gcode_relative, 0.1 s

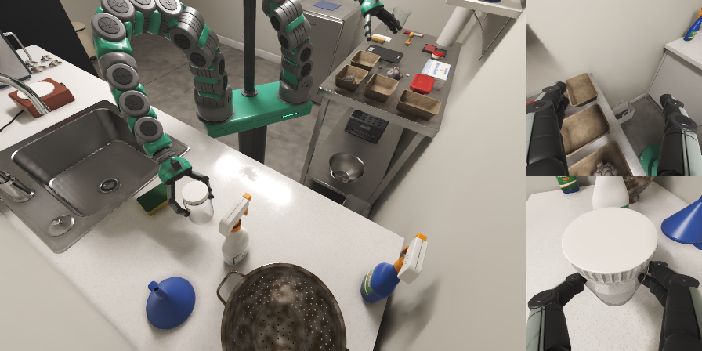R 590 -424 59, 77 28 -57, 34 -94 0, 67, tips 0 -43 145, 12 41 147, -12 42 147. L 233 475 293, 84 9 -53, 5 -99 -10, 126, tips 0 75 145, 12 -74 147, -12 -74 147. Camera 996 -427 659, -56 29 -78, 41 91 5

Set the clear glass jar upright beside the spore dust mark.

T1 G91 G1 X-0.6 Y0.3 Z4.4 A0.0 B0.0 C0.0 S52.2
